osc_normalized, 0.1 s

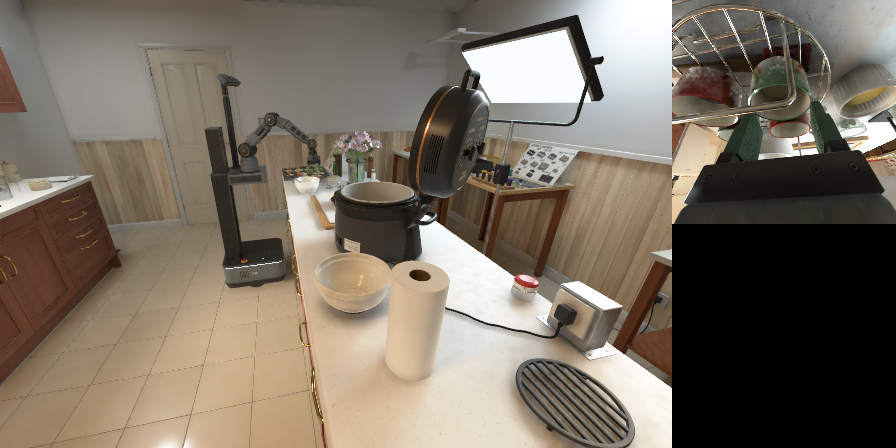R 531 -276 89, 0 -34 -94, 100 0 1, 60. Base. Camera 204 -2320 545, 21 89 -40, 97 -24 -1

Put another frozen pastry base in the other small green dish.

[-0.009, 0.011, 0.074, 0.000, 0.000, 0.000, -0.28, 0.000, 0.000, 0.000]
